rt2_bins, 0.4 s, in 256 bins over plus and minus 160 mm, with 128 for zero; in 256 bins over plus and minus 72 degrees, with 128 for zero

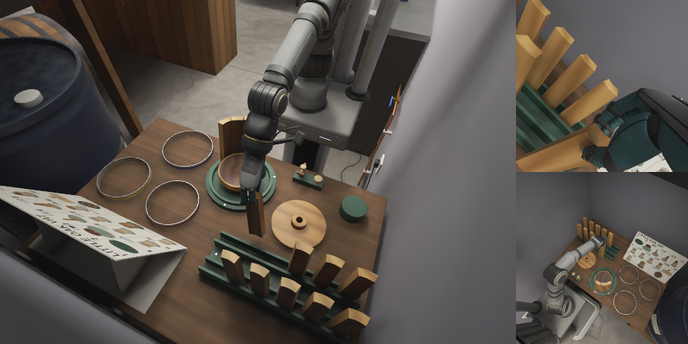R 574 32 1032, -6 0 -100, 100 2 -6, 13, tips 12 26 104, 21 51 105, 7 51 105. Base. Camera 892 181 1557, -57 -25 -78, -42 91 2

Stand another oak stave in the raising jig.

0 111 48 127 128 128 153 255 128 128 128 128 128 128 128 128 128 128 128 128
